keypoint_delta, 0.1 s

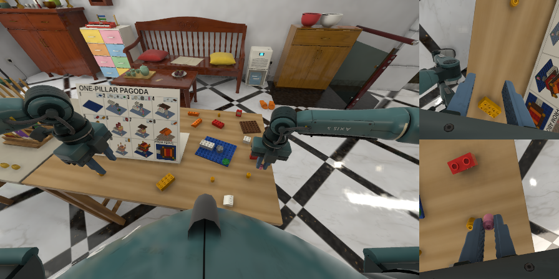R 194 441 291, 0 100 -1, 98 0 -21, 14. L -317 360 244, 0 100 1, 18 -1 98, 39. Base. Head -1 46. Camera 507, 0 72 69, 100 0 0

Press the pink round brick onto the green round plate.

R453488515514500496486500504 L500500500 B500500500
